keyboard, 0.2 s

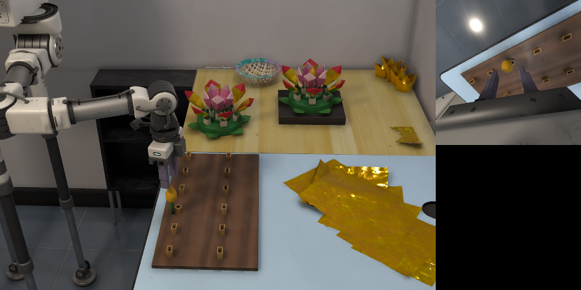R -143 817 1141, 0 100 0, 30 0 95, 43. Base. Camera 942, -1 54 84, 100 3 0

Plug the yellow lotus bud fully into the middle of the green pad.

> f8 s2
